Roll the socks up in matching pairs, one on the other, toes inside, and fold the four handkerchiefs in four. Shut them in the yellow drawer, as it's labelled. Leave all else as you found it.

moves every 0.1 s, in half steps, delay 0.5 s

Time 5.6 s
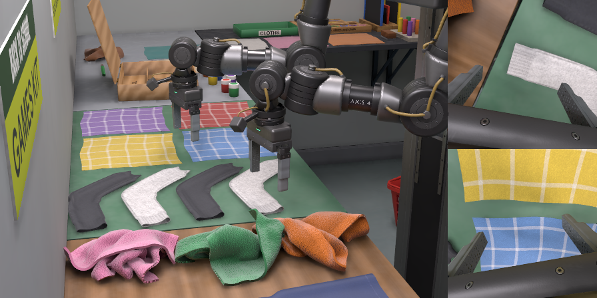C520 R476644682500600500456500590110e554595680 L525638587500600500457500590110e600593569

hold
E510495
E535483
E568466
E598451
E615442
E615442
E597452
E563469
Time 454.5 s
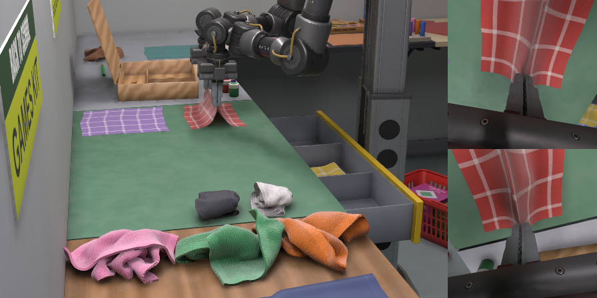C520 R489639785495600499402495483002e553593821 L496639737495600499598505517002e554593686

R495470450498500506500e465488486 L495472450
R497480448e473492478 L497480446498500504500
R500488442498500504500e480494467 L500490440498500504500
R504496434e483496459 L504496434
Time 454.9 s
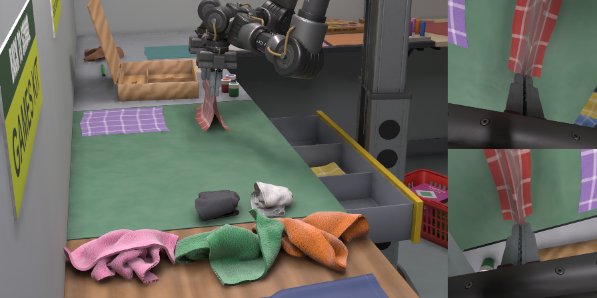C520 R487629777490600499402490483002e544590824 L494628728490599498598510517002e549592674

R507498421e483494447 L505498422500500502500
R508498409500500502500e484494435 L508500409
R510498403e486490431 L510500403498500502500
R510498405498498502500e489490427 L510500405498498504500
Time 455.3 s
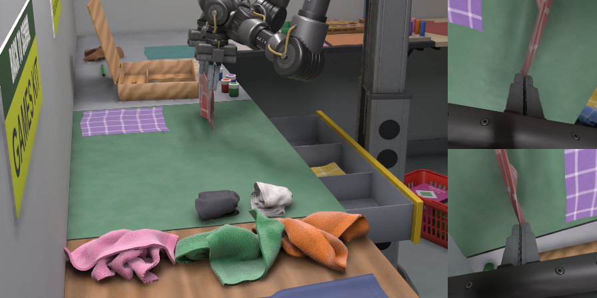C520 R486623768487599498402487483002e539588822 L493623719487599498598513517002e549591668

R511498413498500502500 L509500411
R509498425 L509500423498500502500
R507498443498500502500e495488452 L507498443
R506500464e494490466 L504500462498500502500
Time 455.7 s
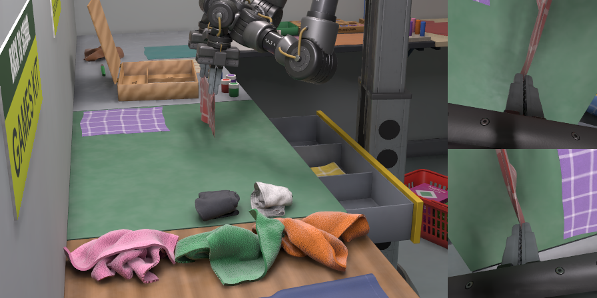C520 R487623753485599498403485483002e535587811 L495623704486599498598514516002e557591658

R505502484500500504500e497494486 L505504482
R508506496e504502500 L508506496498500502500
R512512503500500504500e510506507 L512512503498500504500
R518518505e515510509 L516516505e522500493
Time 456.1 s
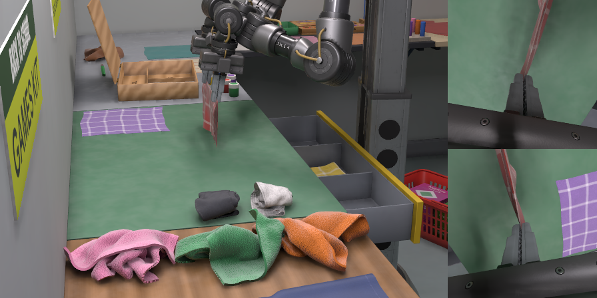C520 R489623735484599498403484484002e534585797 L497623686484599498597516517002e567590651

R520520505498500504500e517510511 L520520505500500504500e526500496
R522520503498500504500 L522522503500500504500
R524522505498500504500 L524522505498500504500
R526524506500500504500 L528522504498500506500
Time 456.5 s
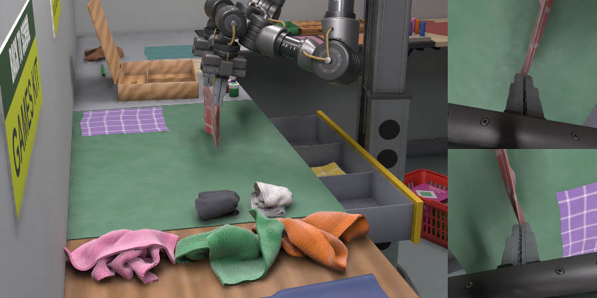C520 R490623730482598497403482483002e533583793 L498623681483598497597518517002e570589650

R530526506498500506500 L530524506498500506500
R532526506498500508500 L534526506500500506500
R536526506498500508500 L534526506498500508500
R534526506498500506500 L534526506498500508500
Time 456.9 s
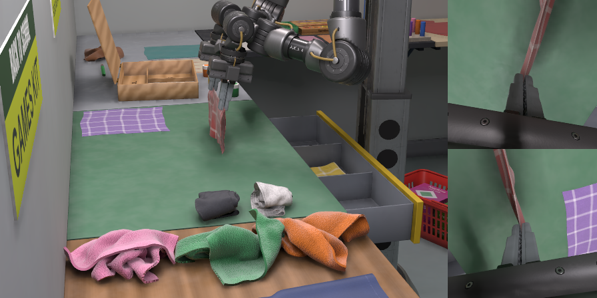C520 R494627730480598496404479484002e536585795 L502627681480598497597520516002e575589649

R534528506498500506500 L534528504498500508500
R532528506500500506500 L534528506500500506500
R532528506500500506500 L532528506498500506500
R530526506498500506500 L530528506498500506500
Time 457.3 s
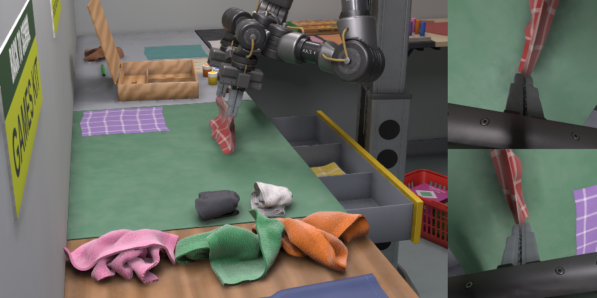C520 R500632731476597496404475484002e540588799 L508632683476597496596524516002e583589649

R530528506498500506500 L530528504498500506500e558496531
R530526506498498506500 L530526504498500506500e560494536
R530526506498500506500 L530524504498500506500e551490521
R528522504498500506500 L528524504498500506500
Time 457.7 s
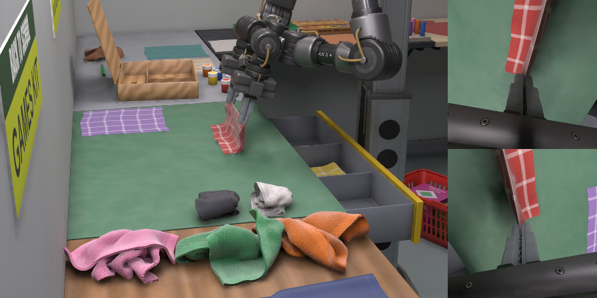C520 R507638733471596495406471484002e543589803 L515638684471596495594529516002e593587649

R526522504500500506500 L528522504498500506500
R528522504500500506500 L526522504498500506500
R528520504498500506500e518506501 L528522504500500506500
R530520506498500506500 L528520504500500506500
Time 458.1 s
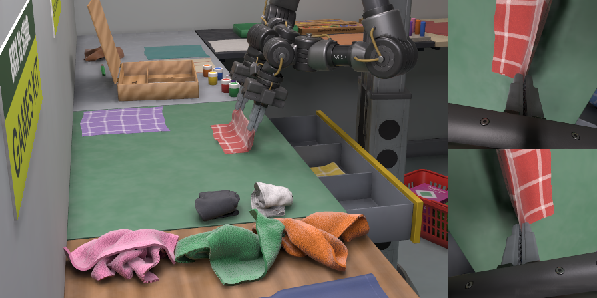C520 R513643734467594494407467484002e547591805 L521643685467594494593533516002e604586654

R528518506 L528516504498500506500
R522516505500500506500 L524514505498500506500
R516512503 L518512503
R510508501 L512508501500500502500
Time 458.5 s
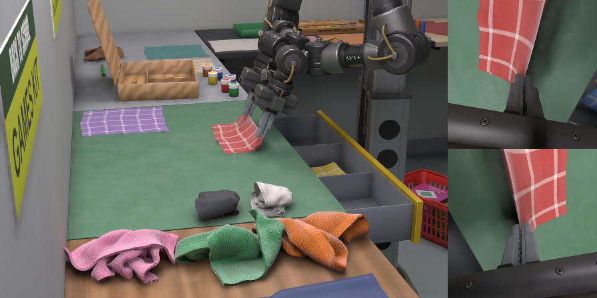C520 R519648735463593494409462484002e549592807 L526648686463593493592537516002e611584656

hold
L502502500
hold
hold
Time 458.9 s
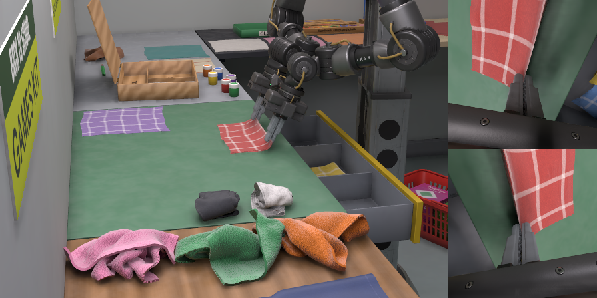C520 R525652736460591493410459484002e553593807 L532652687459591493590541515002e616581656

hold
R500500500500500502510 L500500500500500500510
R502500500500500502507 L500500500500500500507
hold
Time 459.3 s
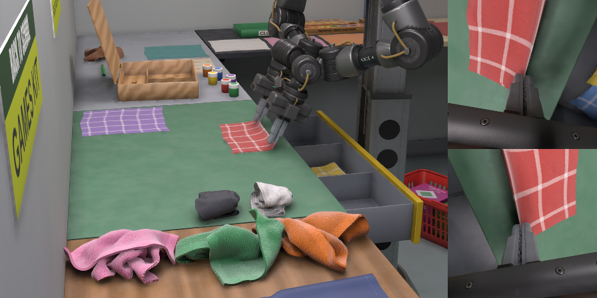C520 R526653736459591493410458484002e553593807 L534653687459591493590542515002e618581655

hold
hold
hold
R500500500500500500506 L500498500500500500506
R502498502 L502498500
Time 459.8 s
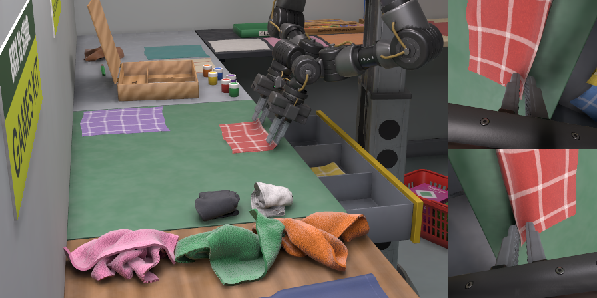C520 R526653736458591493411458484008e553593806 L534653687459591493590542515008e618581655

R502498502500500500507 L504498502500500500512
R502498500 L504498502
R506494500 L506494502
R510488501e476492495 L508486502
R512482501498500500504e451484491 L512478501500500500504
R516474501e423474479 L516470503
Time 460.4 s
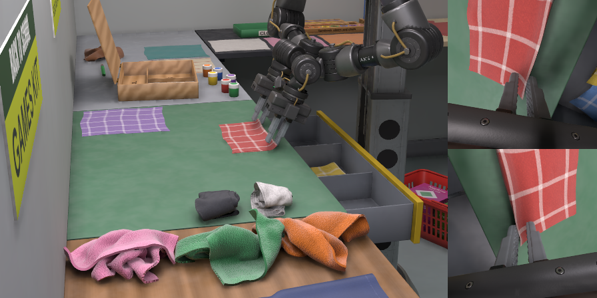C520 R526653736458591493411458484014e553593806 L534653687459591493590542515014e618580655

R516470503e406462468 L516468503
R512468503e408454466 L512472501
R502470506502500498504e425460481 L502482502500498500506
R489470509e444470499 L486490505
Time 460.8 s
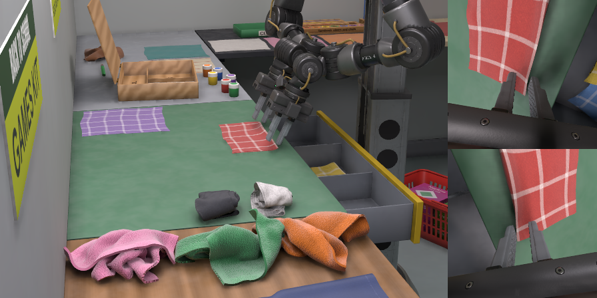C520 R528651736458590493411457484020e550592806 L535651687459591493590542515020e619580656

R471470514502500496500e464484526 L465496510500500500503
R451470519e483496553 L445498515502500498500
R433472526502500494500e505510576 L431498520502500498503
R418472531502500494500e525518581 L423498521502498496500
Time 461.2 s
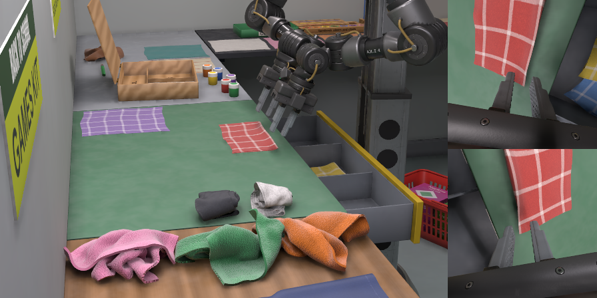C520 R531646736458590492411457485024e533585800 L538645688459591493590542515024e623578658

R420476533500500494503e534520564 L429498520502498496500
R430480528e533516540 L441496516
R441484522500500498504e527514522 L453494511502500498500
R445484519502502498500 L456494509502500498500
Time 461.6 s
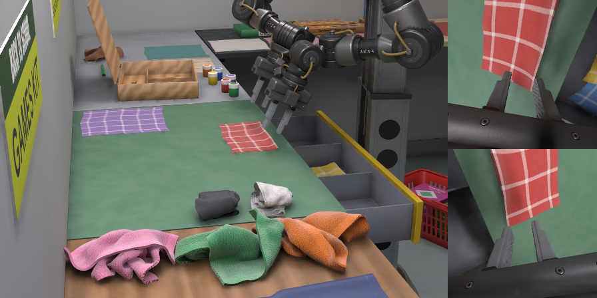C520 R524639739460591493410459484028e525581808 L530644690459591494590541516036e615584664

R447486519502500498500 L455492511502500498500
R443486522500500498500 L451490513502498498500
R443486522500500496500 L449488513502498496500
R443486522 L449488513502498496500
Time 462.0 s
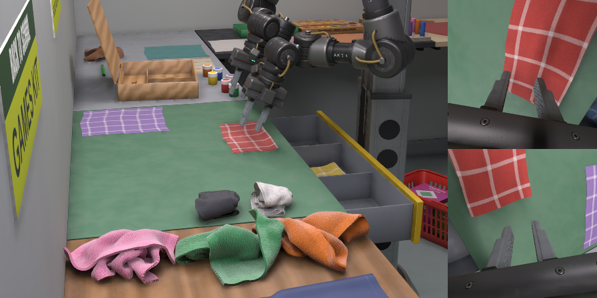C520 R508634746464593493409463484032e532585818 L517643694461592494590539517036e603591672

R439482522502500496503 L441486518504500496500e384504463
R427478524502500496500 L431484518504500494500e361490428
R420476527502500494504 L419480517502498494500e368482440
R418474529502500494500 L409472522504498492500e393484485
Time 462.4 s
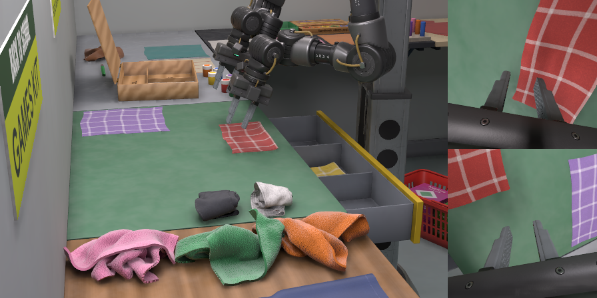C520 R499631749466594494408465484032e536587819 L508642695463593496591538518036e593593675

R422470531502500494500 L408466528503498490500e415488521
R435472526502502496500 L420466529504500492500e430490532
R453476519500502496500 L439470522502500494500e444490531
R465480512500500496500 L449474519502500496500e450488529
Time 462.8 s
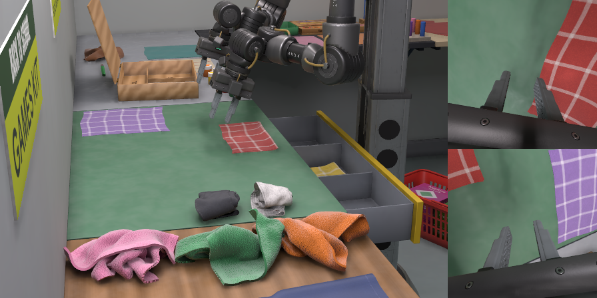C520 R486628754469595494407468484035e539589816 L496639699465594497592535519036e570594668

R463478512502500496500 L447472515502498496500e448486531
R449472517502500496500 L433466524504500494500e432480540
R431460522502500494500 L420454531503500490500e417470549
R421454527501500490500 L414448535503500490500e411460552
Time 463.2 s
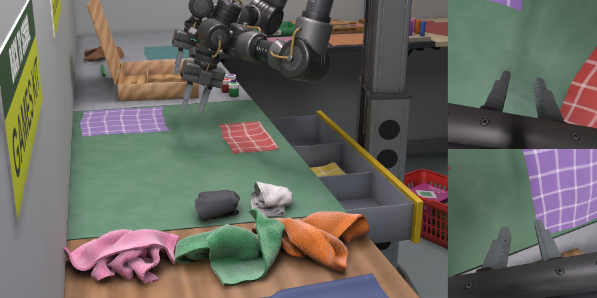C520 R470622760473596495405473484036e535587810 L478633704471596498593529521036e551591669

R421452527501500490500 L420446535501500490500e415454551
R425452527501500490500 L428444534499502490500
R429450524503500490500 L432438534499502490500
R433452522503500490500 L442440532501502490500
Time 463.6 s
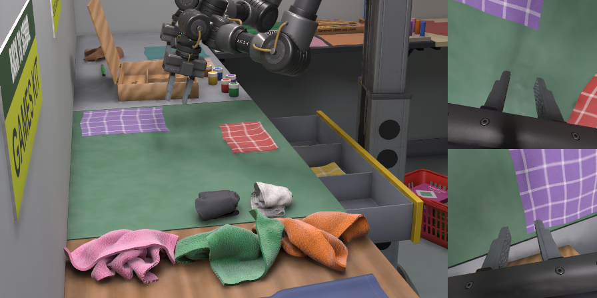C520 R462618762477597496404476483036e529584806 L467627708475597500594525522036e539588675

R435454522502500492500 L448444529502502492500
R441458522502500492500 L456446527500504492500
R447462517502500494500 L462444526498504492500
R455466515502500494500 L468444526498504492500
